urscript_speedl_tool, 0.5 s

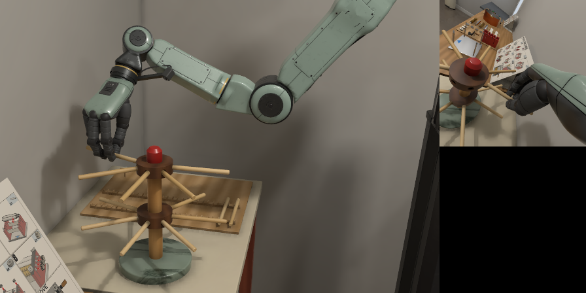R -231 454 1111, -1 100 -6, -49 -5 -87, 4, tips 20 45 148, 30 69 150, 8 69 150, -13 51 68. Camera 712, 1 36 93, 100 -3 0

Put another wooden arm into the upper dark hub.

speedl(in_tool([0.014, 0.000, 0.002, 0.00, 0.00, -0.02]), a=5)
rq_move(255)
set_thumb([0.000, 0.000, 0.000])
set_index([0.000, 0.000, 0.000])
set_middle([0.000, 0.000, 0.000])
set_ring([0.000, 0.000, 0.000])
